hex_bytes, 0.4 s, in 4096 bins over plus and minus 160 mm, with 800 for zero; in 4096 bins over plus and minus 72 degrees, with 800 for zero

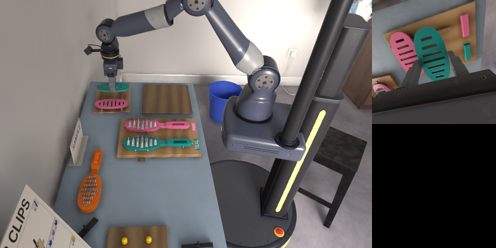R -244 652 1020, 0 100 1, -14 -1 99, 58. Base. Camera 717, 5 63 77, 100 -8 0

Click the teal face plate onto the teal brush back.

6433207908018088268F9800800800
